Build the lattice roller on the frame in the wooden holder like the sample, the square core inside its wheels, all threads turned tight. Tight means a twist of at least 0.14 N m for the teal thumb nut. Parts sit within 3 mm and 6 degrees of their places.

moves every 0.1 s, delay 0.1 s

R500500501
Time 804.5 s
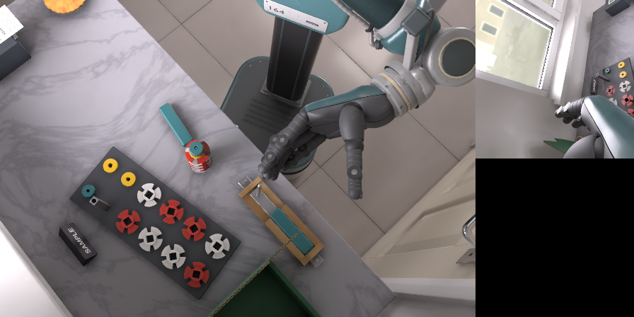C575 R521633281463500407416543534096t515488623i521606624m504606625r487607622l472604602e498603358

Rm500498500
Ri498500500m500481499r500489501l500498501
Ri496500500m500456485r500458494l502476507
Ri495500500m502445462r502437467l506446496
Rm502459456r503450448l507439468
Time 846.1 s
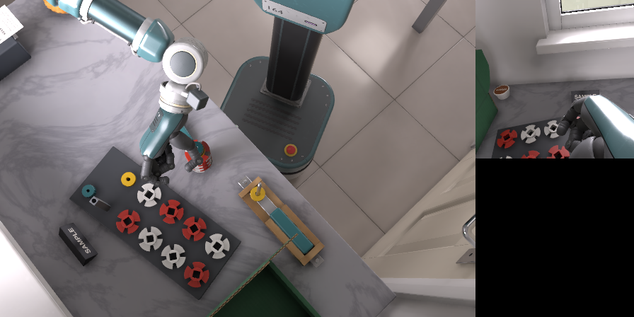C575 R466706295534574442413501450019t517523606i517571608m506543574r490540566l478539559e409653389

R450519504499491500500e486536561
R450521503499490500500e492533555
R451522502499490500500e497529545
R452523501499489500500
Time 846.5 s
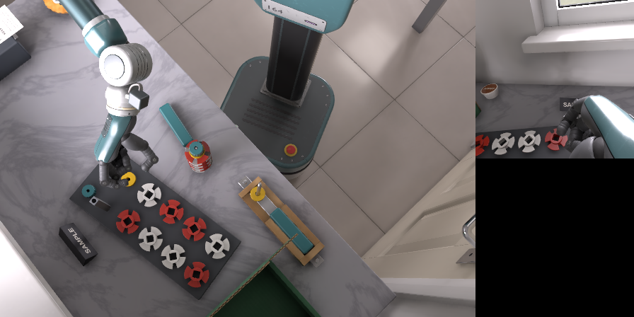C575 R445715296542573446421501439019t517523606i517571608m506543574r490540566l478539559e405666410

R454524499499489500500
R458525497498489499500e500510511
R463525495498490499500e500508499
R473522493498492500500e499504491
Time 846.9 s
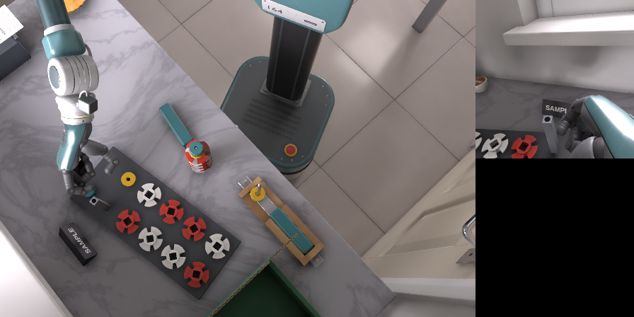C575 R428724296550572452430501428019t517523606i517571608m506543574r490540566l478539559e405669416

R484517490498494500500e498504487
R497512489499496500500
R505509491
R507504494500499501500
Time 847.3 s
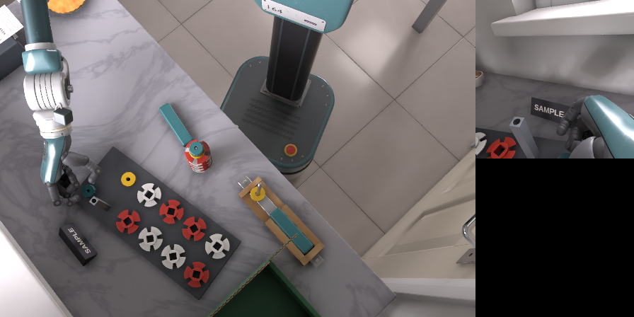C575 R420732292556570456438500422019t517523606i517571608m506543574r490540566l478539559e405671410

hold
R503499500
hold
hold
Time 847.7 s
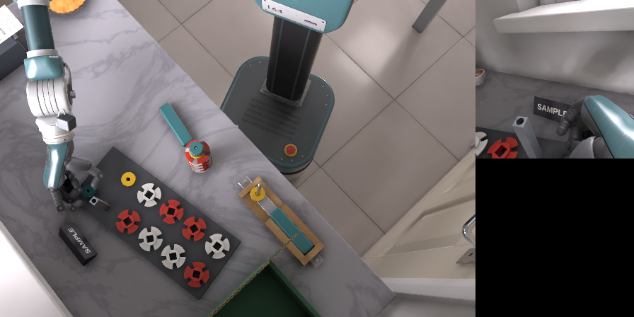C575 R421733291556571456438500421019t517523606i517571608m506543574r490540566l478539559e405671409

hold
hold
R508502497
R514503492
R517504490
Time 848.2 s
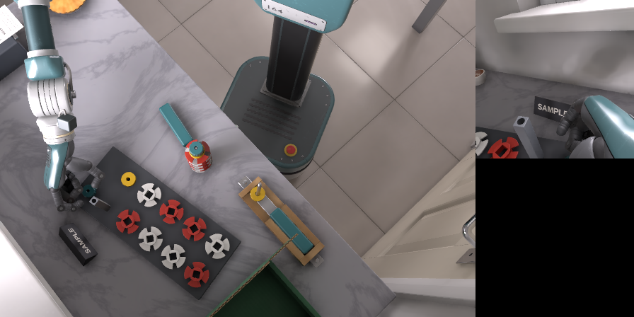C575 R423734290556571456438500421019t517523606i517571608m506543574r490540566l478539559e404672407

R515504491
R512503494
R510502495
R507501497
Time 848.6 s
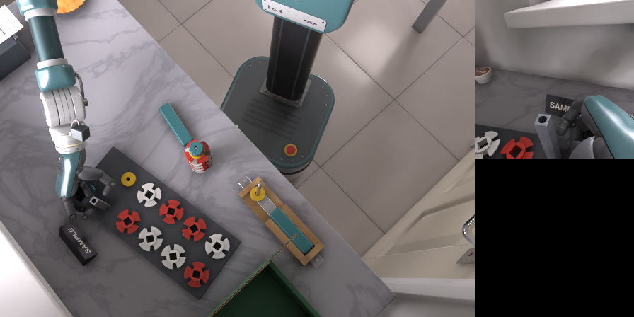C575 R428735286555571456438500422019t517523606i517571608m506543574r490540566l478539559e404675404

R505501498
hold
hold
R502499501
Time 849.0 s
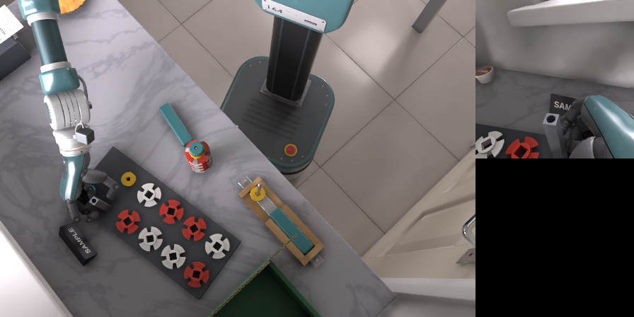C575 R429735285555571456438500422019t517523606i517571608m506543574r490540566l478539559e404675403

hold
Rt500502500i500497500
R502500500500499500500t501505500i501495500
hold
R502499500i501495500
Ri500495500
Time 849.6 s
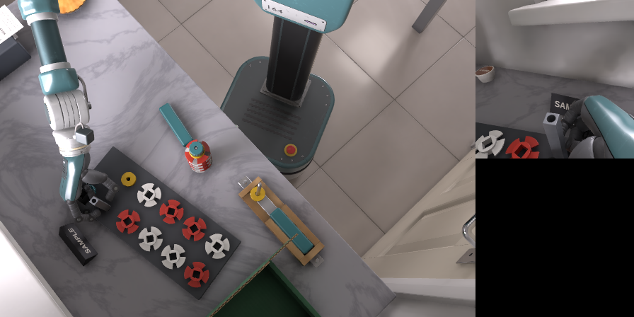C575 R429735285556571457439500421012t517527606i518566608m506543574r490540566l478539559e404675403

R502499501500501500500t500502500i500495500
Rt500502500i500495500
Rt500503500i501495500
Rt500504500i501495500
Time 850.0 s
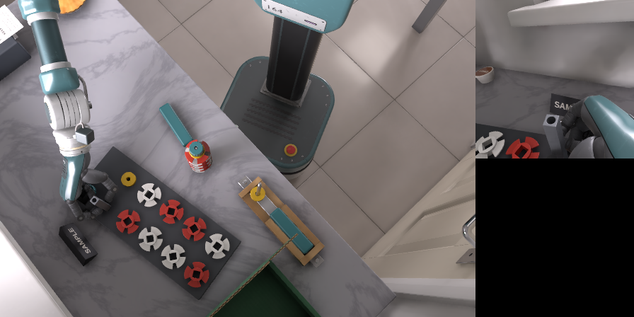C575 R429735285556571456438500421007t518529606i518561608m506543574r490540566l478539559e404675403

Rt500504500
Rt500504500i499500500
Rt500501499i500497498
R502498501t501503498i501494497m500500497r500500497l501501498
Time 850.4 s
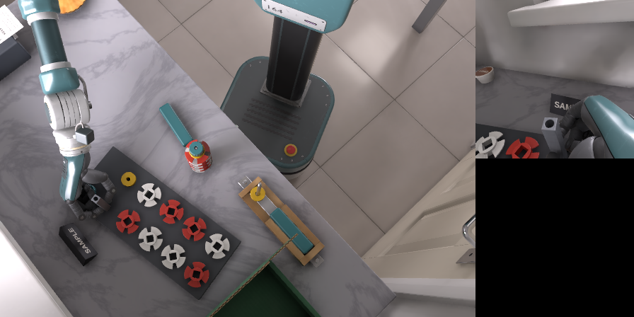C575 R429735285556571456438500421003t517533607i518559609m506543574r490540566l478539559e404675403

R502492501t501505497i502491495
R502483500t501506497m500500497r500500497l501500497
R503474500t500507497i502490495m500500497r500500497l501500498
R506469500m500500497l500500498
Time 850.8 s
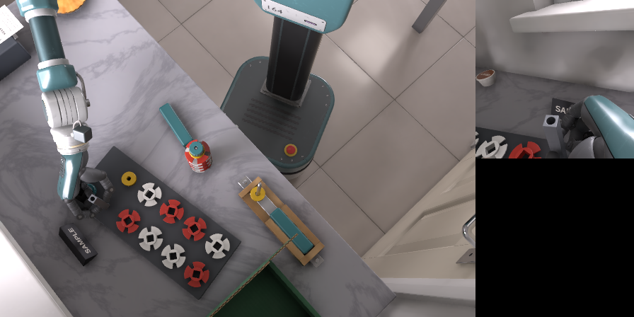C575 R429731285556571456438500421002t518533606i519558608m506544570r490540563l479540557e404674404

R513471501499501500500m500500497r500500497l500500498e500491506
R524475502499502500500m500500497l500500498e500495503
R537481503499502499500m500500497r500501497l500501498e500499499
R547484504498502498500e500503495
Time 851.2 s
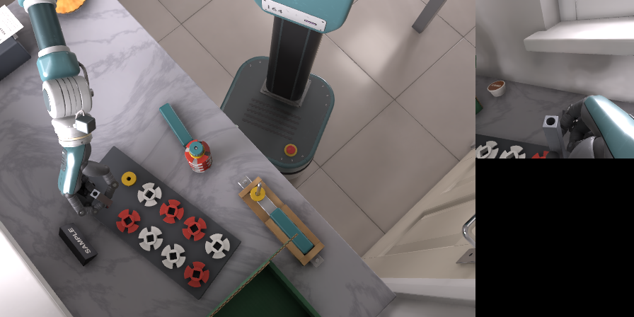C575 R435720286555570454436500423002t518533606i519558609m506544566r490540560l479540554e404670405

R551484505497502496500m500501497r500501498l500501498e500504493
R552483505497502496500
R552482506498502497500
R553482507500503499500r500501499l500501499
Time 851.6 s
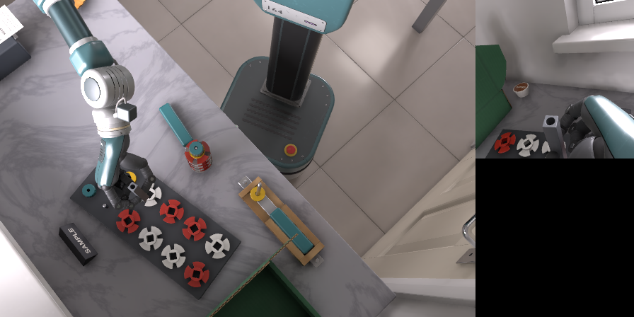C575 R456713287556566450434500425002t518533606i519558609m506545563r490541557l478541552e404672402

R553482508501504501500
R553482509502504503500e508489458
R553484510503504503500r499501499e512484452
R552486511503505503500
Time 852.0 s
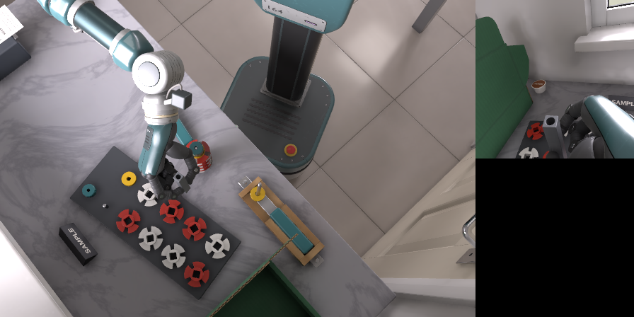C575 R477706291552568448430499429003t518533606i519558609m506545563r490542556l478542551e406670389

R547489512503504502500
R540491512501503501500
R529497509501502501500
R519501506
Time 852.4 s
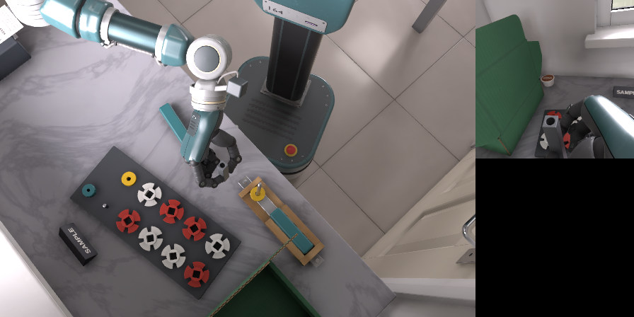C575 R496702295547570447426500433003t518533606i519558609m506545563r489542556l478542551e415664365

R509502503500501500500
hold
hold
hold
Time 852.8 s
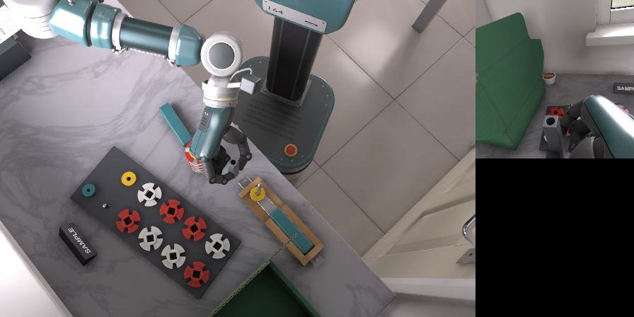C575 R498702296547570447425500434003t518533606i519558609m506545563r489542556l478542551e417664362

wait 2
R502500500
R502501500
hold
R501500500
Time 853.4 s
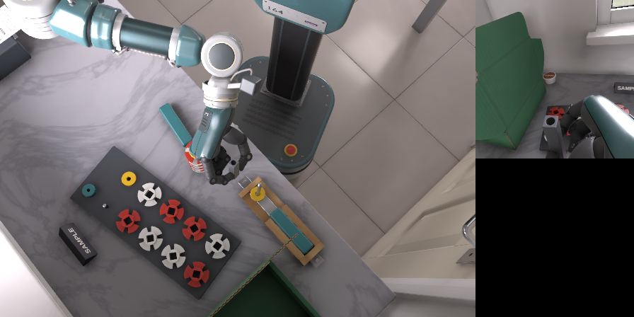C575 R498703296547570447425500434003t518533606i519558609m506545563r489542556l478542551e417664362

hold
hold
R512499498500503500500
R522500494501505500500
R528501491501507500500
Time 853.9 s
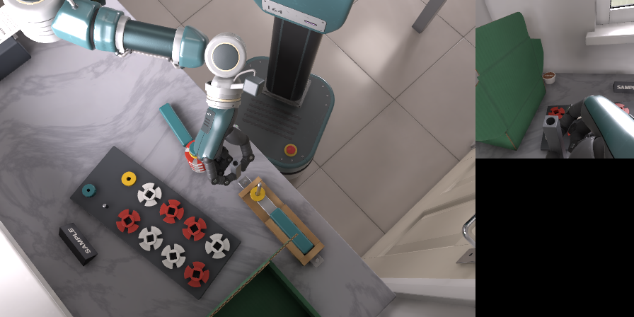C575 R502703295545571446423500436003t518533606i519558609m506545563r489542556l478542551e421664356

R526501492501507500500
R520501495501507500500
R513501498501506500500
R507501499
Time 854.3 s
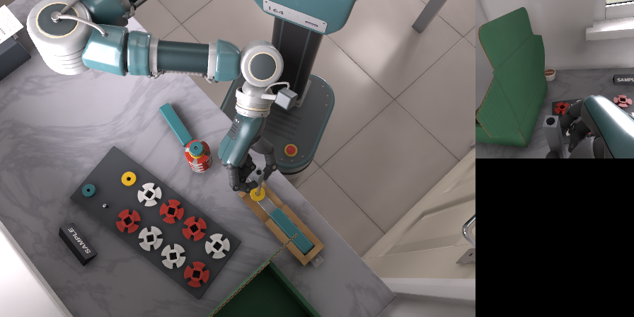C575 R510703292540571442417501444003t518533606i519558609m506545563r489542556l478542551e431663344

hold
hold
hold
hold
hold
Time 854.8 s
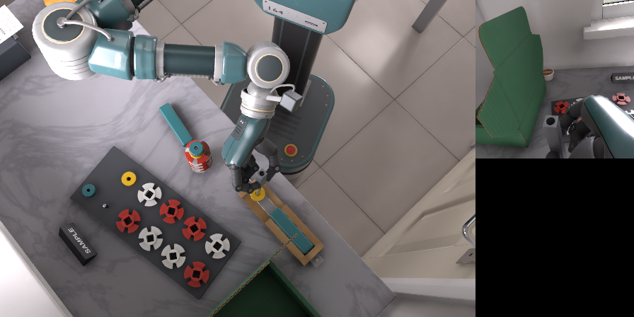C575 R510703292540571442417501445003t518533606i519558609m506545563r489542556l478542551e432663343

R501500501
R501501501499500500500
hold
R501502501
R502503501
R502503501
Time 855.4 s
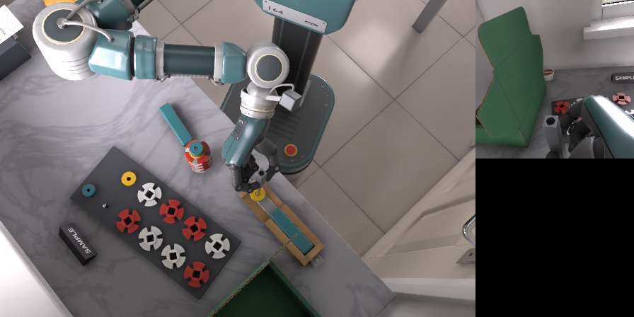C575 R510704292540571442417501445003t518533606i519558609m506545563r489542556l478542551e432664343

R502504501
R501505501
R501506501
R501505500
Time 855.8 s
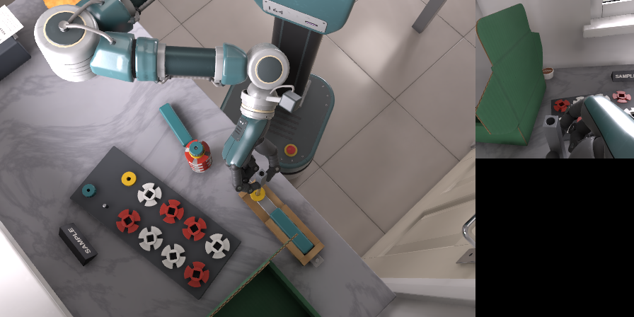C575 R510706292540571442417501445003t518533606i519558609m506545563r489542556l478542551e432665343

R501505500e501500500
R501505500
hold
R501501501
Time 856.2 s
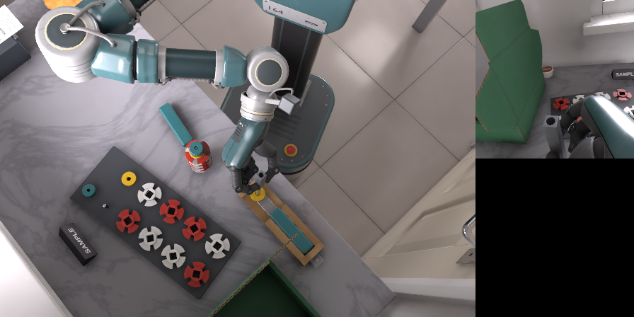C575 R510708292540571442417501444003t518533606i519558609m506545563r489542556l478542551e432666342

hold
hold
R502511501
R502523501500501501500
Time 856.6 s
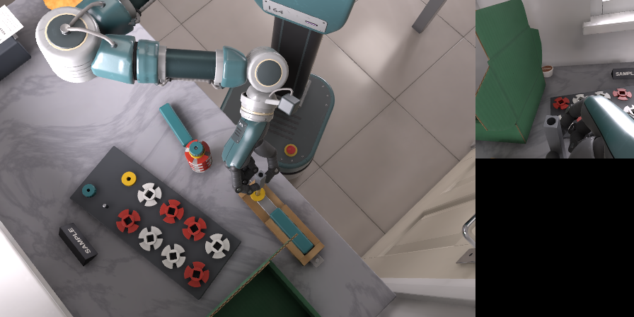C575 R510708292540571442417501445003t518533606i519558609m506545563r489542556l478542551e432666342

R502534501
R502539501
R502538501t501506497r500501500
R501531501
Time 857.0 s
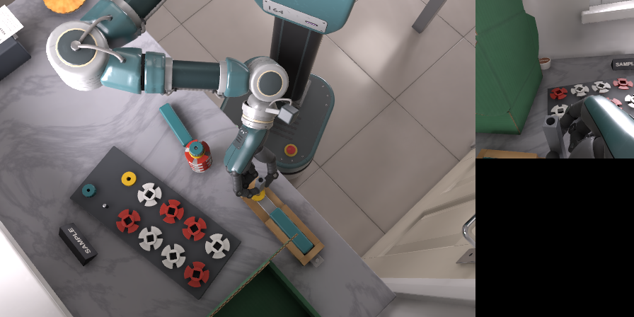C575 R510723292539571441416500445003t518533606i519558609m506545563r489542556l478542551e434676340

R501521501
R501512502
R501505501
hold
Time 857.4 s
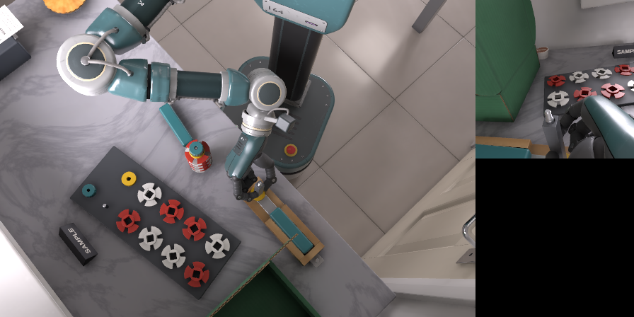C575 R510731292539571441416500445003t518533606i519558609m506545563r490543556l478542551e435680340

hold
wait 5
Rt500503498i500495497
R501499501500499500500t499500500i500499500
R501499501500500500500t500499500i500501500
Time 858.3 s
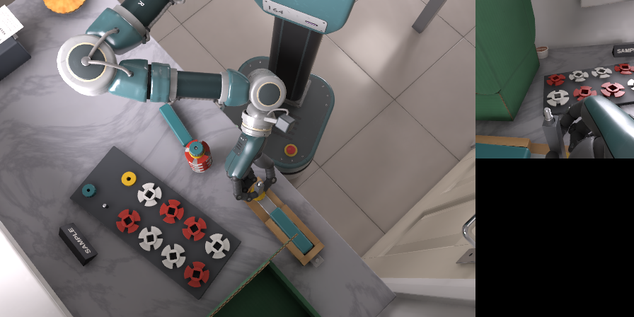C575 R510731292539571441417500445003t518533606i519558609m506545563r490543556l478542551e434680340

Rt500498500i500502500
Rt500497500i500502500
Rt500497500i500503499
Rt499492500i499509499m500499504r500498503l501498502
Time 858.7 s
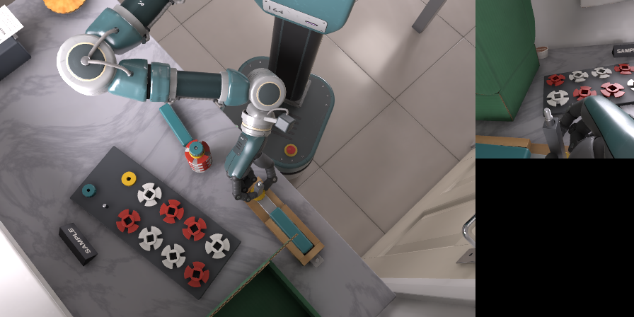C575 R510731292539571441416500445007t518530607i519560609m506545563r490543556l478542551e434680340

R501499501t498488501i498514499m500500506r500499503l500499503
R497495506t497487503i497516501m500500506r500498506l501498505
R494490512500501500500t498490503i497512502m500500506r500500504l500500504
R494484517500502500500m500499505r500500502l500500502
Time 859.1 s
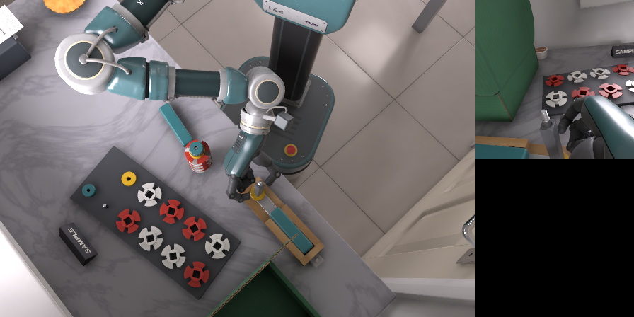C575 R509729294539571441416501446030t516516609i516578609m506544570r490541562l478540556e433679342

R498479516500504500500r500500502l500500502e502480497
R507472511500508501500t500499500m500500502r500500502
R515466504501512501500e532459476
R514467498500512500500r500500502l501500501e533455480
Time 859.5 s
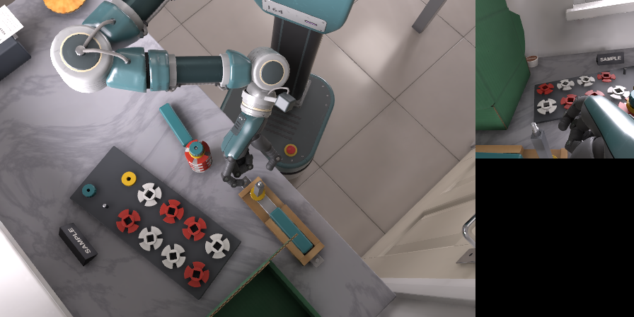C575 R510718299532571438411501455033t516513610i515580610m506543574r490541564l478540558e439669337

R504470492498510500500l501500501e517465493
R487476487498507499500
R472479483497504499500r500499501l500499501
R460483480
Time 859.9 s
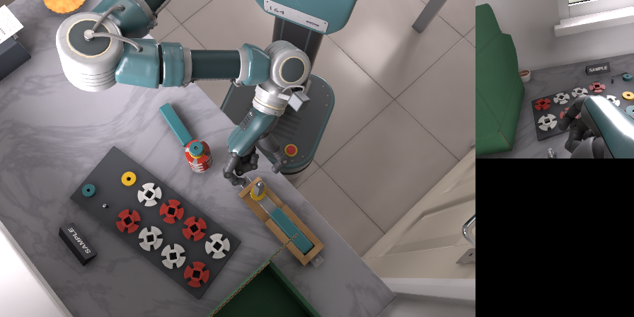C575 R506707294526569432406500465033t516513610i515580610m506544574r490541565l479540559e439658338

R453489480499502500500
R449496481503502501500
R448502484506502503500
R449510492509501504500
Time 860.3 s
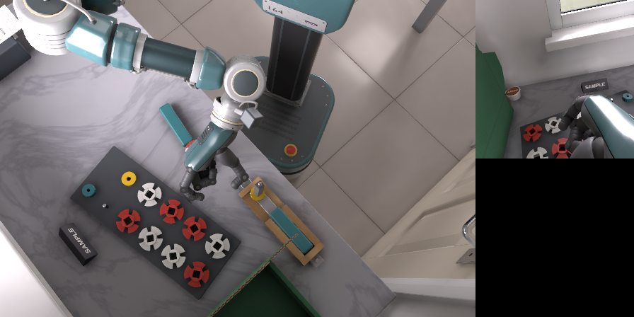C575 R484705286523572434406500467033t516513610i515580610m506544574r490540566l478539559e423656354

R450518500510500504500
R453525508511498504500
R456529514512496505500
R460533517512495505500e484507534
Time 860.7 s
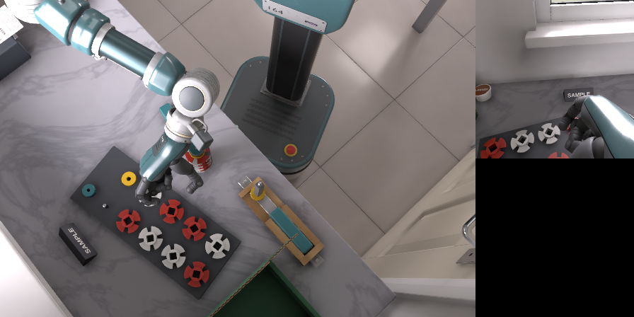C575 R466714287521581445406501465033t516513610i515580610m506544574r490540566l478539559e415659366

R464536517510495505500
R472537514508496504500
R480536510507497503500
R489528504505498502500
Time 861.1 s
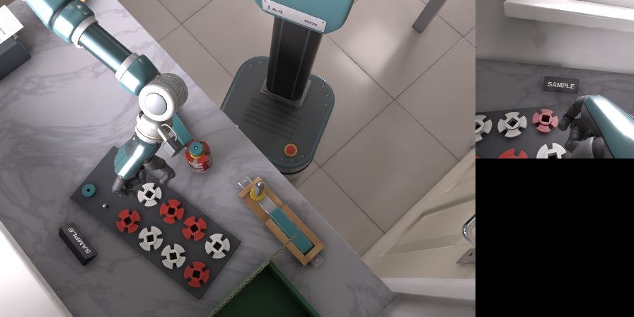C575 R452729294519589458409500459033t516513610i515580610m506544574r490540566l478539559e409663379

R497519500
R501509499
R502503500500500501500
hold
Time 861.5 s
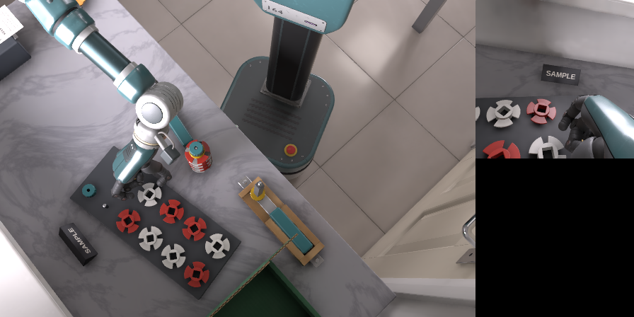C575 R450736294518591462409500458033t516513610i515580610m506544574r490540566l478539559e409667379

hold
R503503498
R504508496
R504510496
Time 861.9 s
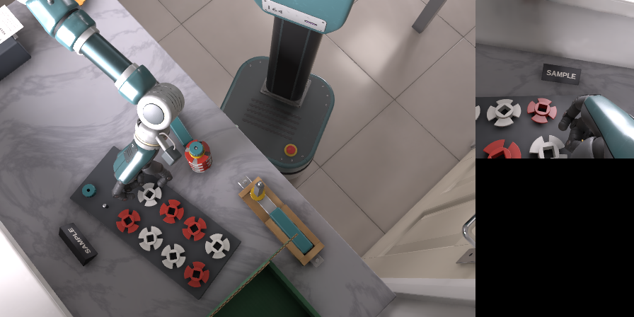C575 R450737294518591462409500458033t516513610i515580610m506544574r490540566l478539559e409667378

R503508498
R503506499
R502504500
hold
